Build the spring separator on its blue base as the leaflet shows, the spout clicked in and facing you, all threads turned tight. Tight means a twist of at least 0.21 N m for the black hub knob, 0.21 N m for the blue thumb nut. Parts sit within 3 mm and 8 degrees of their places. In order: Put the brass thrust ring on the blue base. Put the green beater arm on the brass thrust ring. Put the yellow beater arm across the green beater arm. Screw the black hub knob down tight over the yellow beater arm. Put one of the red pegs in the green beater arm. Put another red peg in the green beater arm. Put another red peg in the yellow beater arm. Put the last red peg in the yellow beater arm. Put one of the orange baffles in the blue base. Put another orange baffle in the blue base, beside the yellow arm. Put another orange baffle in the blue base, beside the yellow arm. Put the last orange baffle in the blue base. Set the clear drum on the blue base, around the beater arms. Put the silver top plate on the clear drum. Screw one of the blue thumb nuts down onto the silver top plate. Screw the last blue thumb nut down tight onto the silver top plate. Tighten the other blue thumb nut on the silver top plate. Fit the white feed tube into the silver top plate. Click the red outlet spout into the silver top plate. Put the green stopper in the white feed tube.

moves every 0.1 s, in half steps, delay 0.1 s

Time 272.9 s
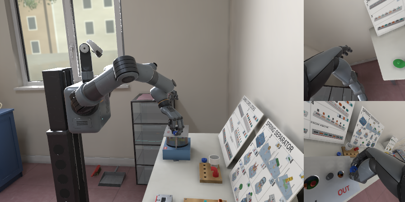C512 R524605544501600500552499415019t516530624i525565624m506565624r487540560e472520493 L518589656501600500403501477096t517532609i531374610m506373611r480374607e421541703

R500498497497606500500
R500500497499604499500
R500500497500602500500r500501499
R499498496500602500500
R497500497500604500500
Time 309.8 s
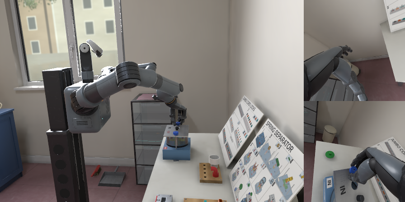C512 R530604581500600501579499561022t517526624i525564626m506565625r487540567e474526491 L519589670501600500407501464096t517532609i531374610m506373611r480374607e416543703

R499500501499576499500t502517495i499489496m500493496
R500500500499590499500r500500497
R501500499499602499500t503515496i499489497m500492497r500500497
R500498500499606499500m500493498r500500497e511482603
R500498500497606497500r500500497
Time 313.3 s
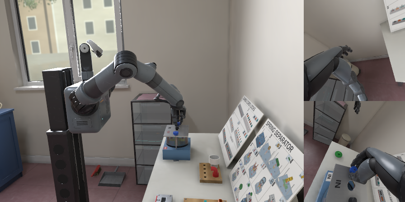C512 R530605581500600502550499587019t516528623i525563625m506564624r486543556e472516498 L519589670501600500407501464096t517532609i531374610m506373611r480374607e416543703

R499500499500496500500t500502500i500499500m500499500
R499500499500494500500t499500500i500501500m500501500
R499500499500494500500t500499500i500501500m500501500
R500500500500494500500t500498500i500501500m500502500
R499500501500494500500t500497500i500502500m500502500
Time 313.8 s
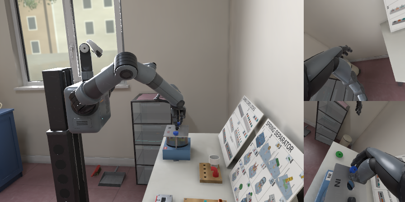C512 R530604581500600502546498589023t516526624i525566626m506565625r486543556e472517497 L519589670501600500407501464096t517532609i531374610m506373611r480374607e416543703

R500500500500496500500t500494500i501508499m500506500r500499502
R500498500500496500500t500496500i501507499m500507500r500498506
R500498500500482500500t500498500i500504499m500505500r500497507
R500500500500444500500m500501500r500499506
R503502497500412500500i500499500r500500504
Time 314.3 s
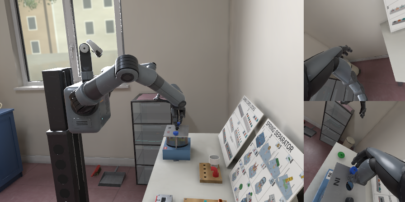C512 R530604581500600501533499594035t516521624i526572625m506573625r487540563e473520496 L518589670501600500407501464096t517532609i531374610m506373611r480374607e416543703

R504502496501400501500r500500503
R501500499501396501500r500500502
R499500501501394501500e542544577
R500500503501394501500
R501498501499396501500
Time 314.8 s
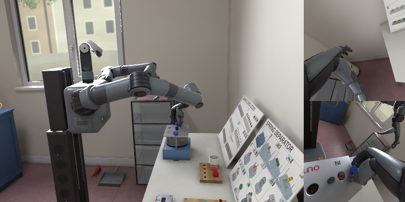C512 R530605580499600501442499581034t516521624i526572625m506572625r487540566e484537504 L519589670501600500407501464096t517532609i531374610m506373611r480374607e416543703

R501500499499396501500
R501500501499396501500
R500500503500396500500
R499498504499396499500
R500498503499396499500
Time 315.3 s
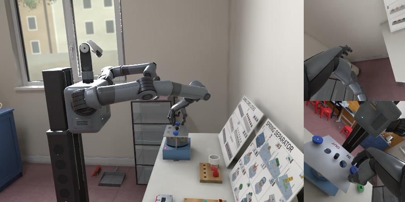C512 R531605580499600501400499497034t516522624i526572625m506572625r487540566e489547531 L519589670501600500407501464096t517532609i531374610m506373611r480374607e416543703

R499498501497396500500e481472563
R499498501499394499500
R501498501499394499500
R501498501499396499500
R500498500499398499500
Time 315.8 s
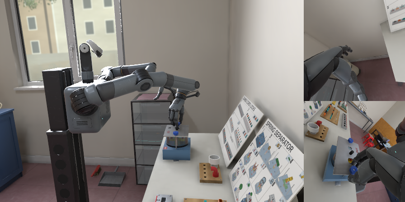C512 R531605581499600499448499415034t516522624i526572625m506572625r487540566e485539545 L519589670501600500407501464096t517532609i531374610m506373611r480374607e416543703

R500498500500398500500
R499498501500396500500
R499498501500396500500e475432462
R497498500500398500500
R497498500501398501500
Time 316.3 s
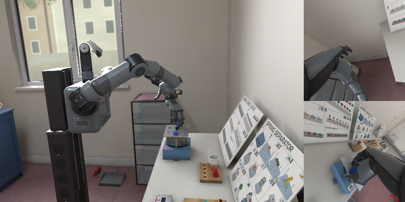C512 R531605581501600499542498409034t516522624i526572625m506572625r487540566e479520538 L519589670501600500407501464096t517532609i531374610m506373611r480374607e416543703

R499498501501398501500
R499500499500398500500e482470424
R497500500501398501500
R497500500501398501500
R499500499501400501500
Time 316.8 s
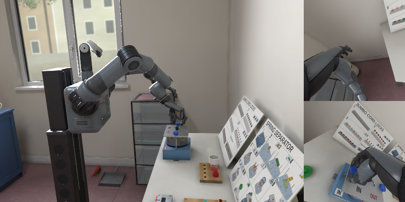C512 R530604582501600500599499485034t516522624i526572625m506572625r487540566e474511519 L519589670501600500407501464096t517532609i531374610m506373611r480374607e416543703

R499502496501404501500e494532405
R500502494503414503500
R501502499503424503500
R504500499501440501500e512582431
R504500496501468501500
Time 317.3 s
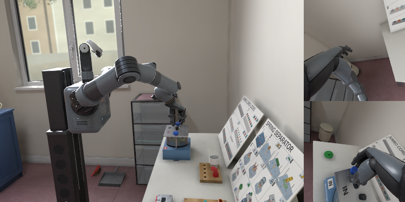C512 R530604582501600500578499563034t516522624i526572625m506572625r487540566e473521495 L519589670501600500407501464096t517532609i531374610m506373611r480374607e416543703

hold
hold
hold
R501500499501504501500t500505500i500495500m500495500
hold
